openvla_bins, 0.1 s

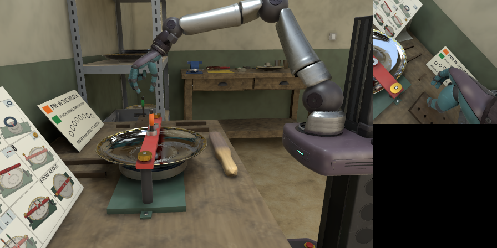R -149 -126 962, 1 96 27, -96 9 -28, 32, tips 15 23 125, 23 71 126, 6 70 125, -10 40 66, -21 39 60. Base. Camera 1147, -1 -96 -28

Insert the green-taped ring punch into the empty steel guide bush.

124 125 150 128 147 133 86 128 128 128 128 128 128 128 128 128 128 128 128 128 128 128 128 128 128
